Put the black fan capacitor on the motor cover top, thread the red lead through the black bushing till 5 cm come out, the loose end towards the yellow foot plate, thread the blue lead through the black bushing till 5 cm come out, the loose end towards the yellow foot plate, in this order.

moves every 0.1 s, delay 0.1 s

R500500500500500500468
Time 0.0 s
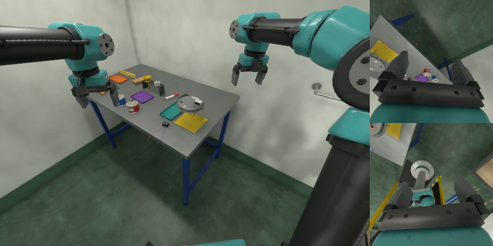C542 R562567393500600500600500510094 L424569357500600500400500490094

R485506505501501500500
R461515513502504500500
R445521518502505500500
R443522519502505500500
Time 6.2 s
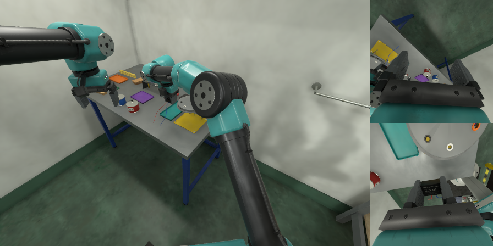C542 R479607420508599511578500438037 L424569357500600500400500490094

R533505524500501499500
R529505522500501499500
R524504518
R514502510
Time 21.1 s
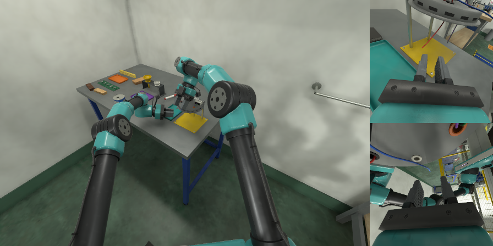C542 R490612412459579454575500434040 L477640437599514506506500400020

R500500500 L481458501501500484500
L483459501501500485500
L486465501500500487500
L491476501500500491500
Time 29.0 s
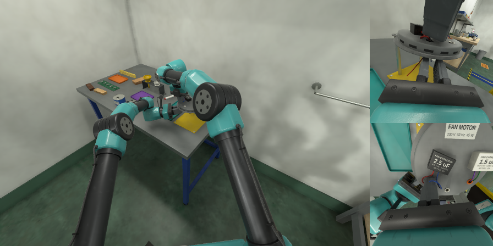C542 R493617434510599507591493458000 L493629433599484506506500400014

hold
hold
L500499501500500500486
hold
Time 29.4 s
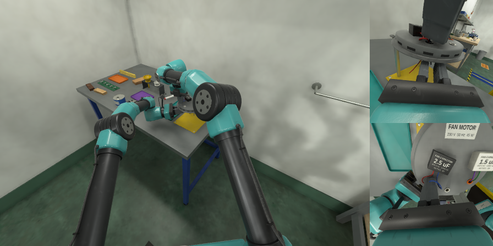C542 R493617434510599507591493458000 L495629433599484506506500400014

L500500500
hold
hold
hold
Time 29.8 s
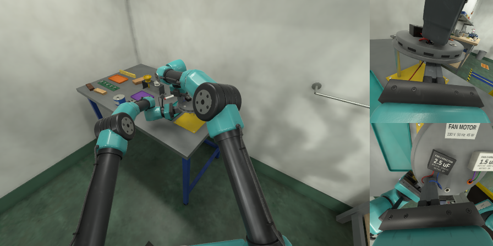C542 R493617434510599507591493458000 L495629433599484506506500400000

hold
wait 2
R500500500500500500512
hold
hold
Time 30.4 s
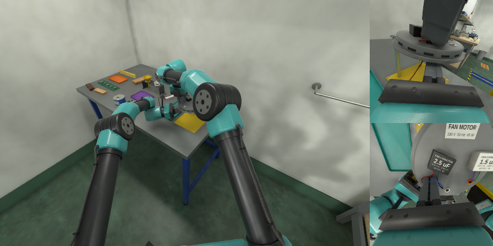C542 R493617434510599507591493458006 L495629433599484506506500400000

hold
hold
R497495495
R493487486500500500540
R492479484500500500540 L498504501500500504500
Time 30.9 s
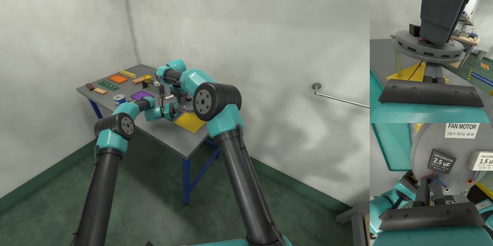C542 R493617434510599507591493458012 L495629433599484506506500400000

R495475488500500500540 L495511504500500510500
R496471491500500500533 L492516505499500513500
R496470492 L491517503499500514500
R497473494 L489518501499500514500
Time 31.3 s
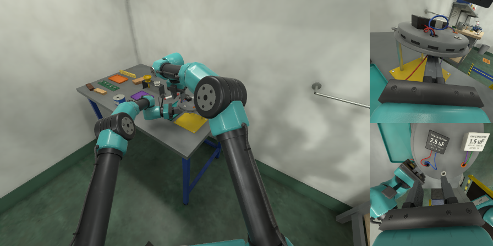C542 R490608428510599507591494459040 L493632434600493506506500400000

R497477495 L488518499499500513500
R498486497 L488518498499500511500
R499493498 L489515498500500510500
L493510499500500507500
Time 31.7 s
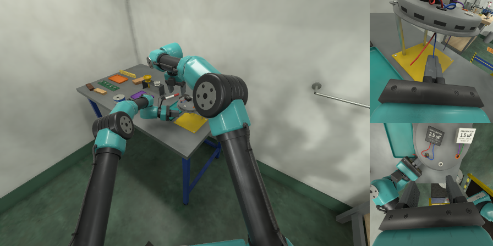C542 R488596425510599507591494459060 L488641434599514506506500400000

hold
hold
hold
L500500500500500500520
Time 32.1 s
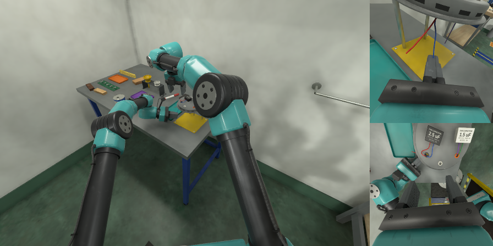C542 R488596425510599507591493458060 L486643433598520506506500400000

hold
hold
hold
L500500500500500500540
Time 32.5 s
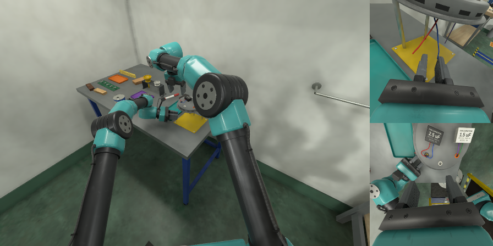C542 R488596425510599507591493458060 L486643433598521506506500400020

L492498500500500499500
L480493499500500496500
L472488498500500493500
L473486498501500490500
